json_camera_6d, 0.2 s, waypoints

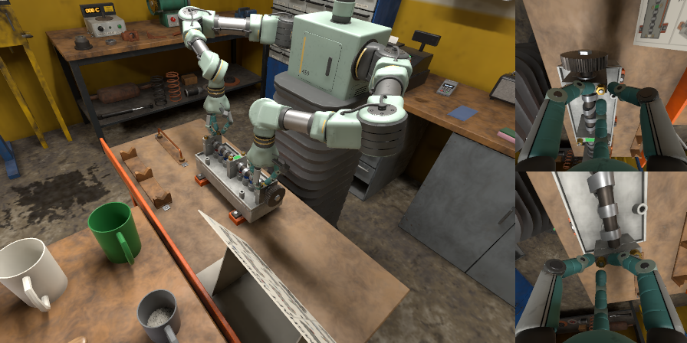R -155 -162 1097, -5 76 65, -100 -9 3, 23, tips 0 -19 146, 17 10 146, -17 9 146. L 10 32 880, -5 75 65, -35 60 -72, 24, tips 0 20 146, 17 -10 146, -17 -10 146. Base. Camera 780, 5 -76 -65
{"right": {"position": [-0.155, -0.162, 1.097], "rotation": [-0.080, 0.645, -0.760, -0.995, -0.092, 0.027], "gripper": 0.023, "thumb": [0.000, -0.019, 0.146], "index": [0.017, 0.010, 0.146], "middle": [-0.017, 0.009, 0.146]}, "left": {"position": [0.010, 0.032, 0.880], "rotation": [0.936, 0.262, -0.233, -0.348, 0.601, -0.720], "gripper": 0.024, "thumb": [0.000, 0.020, 0.146], "index": [0.017, -0.010, 0.146], "middle": [-0.017, -0.010, 0.146]}, "base": [0.000, 0.000, 0.000]}

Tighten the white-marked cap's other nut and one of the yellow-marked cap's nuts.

{"right": {"position": [-0.155, -0.161, 1.098], "rotation": [-0.082, 0.645, -0.759, -0.995, -0.094, 0.028], "gripper": 0.023, "thumb": [0.000, -0.020, 0.146], "index": [0.017, 0.010, 0.146], "middle": [-0.017, 0.009, 0.146]}, "left": {"position": [0.010, 0.032, 0.881], "rotation": [0.936, 0.263, -0.235, -0.349, 0.601, -0.719], "gripper": 0.023, "thumb": [0.000, 0.020, 0.146], "index": [0.016, -0.009, 0.146], "middle": [-0.017, -0.010, 0.146]}, "base": [0.000, 0.000, 0.000]}
